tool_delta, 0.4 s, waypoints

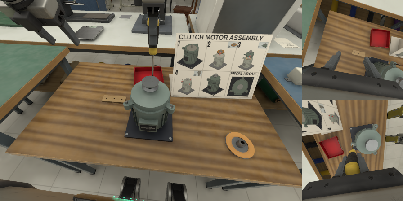R 6 158 368, 0 100 0, -3 0 -100, 29. L -274 172 382, 3 91 41, 100 0 -7, 70. Base. Head 6 51. Camera 490, 0 78 63, 100 0 0

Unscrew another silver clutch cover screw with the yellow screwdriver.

R500500507500500501472 L500500500500500500500 B500500500
